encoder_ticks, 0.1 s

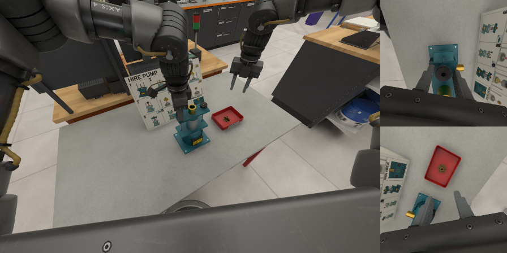R joints 127 24 -135 89 -62 34 -2, 583 -279 257, 0 1 -100, -46 -89 -1, 44. L joints 118 -1 -107 96 -70 26 104, 479 -5 232, 0 0 -100, 99 12 0, 40. Torso joints 718. Base. Head -6 53. Camera 125 -8 606, 60 -7 -79, -11 -99 0
3496,2318,508,3057,1342,2439,2020,44,3387,2032,826,3135,1257,2340,3234,40,718,0,0,2048,1975,2646

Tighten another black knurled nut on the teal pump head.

3495,2318,508,3057,1343,2439,2020,44,3382,2033,832,3133,1250,2339,3562,40,719,0,0,2048,1975,2646
